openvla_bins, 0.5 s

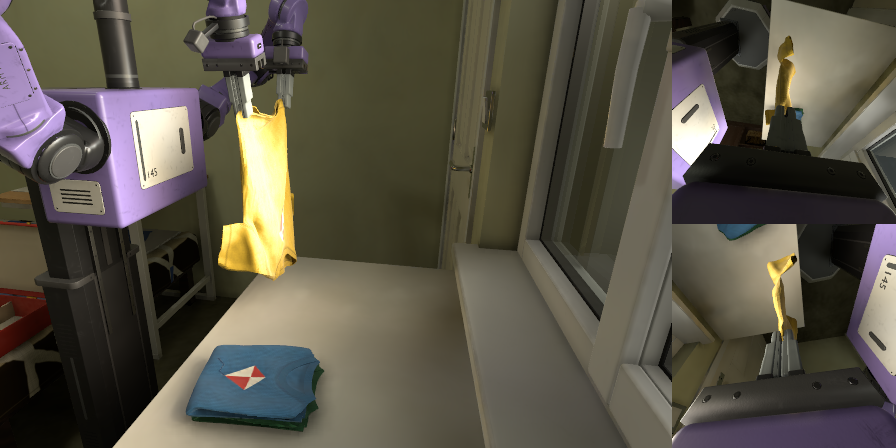R -169 -208 750, 5 83 56, -98 -7 19, 4. L -122 -285 972, -6 100 8, 98 7 -18, 3. Base. Camera 1258, 1 -94 -33

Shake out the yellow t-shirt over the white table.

87 151 144 128 128 128 1 87 151 144 128 128 128 0 128 128 128
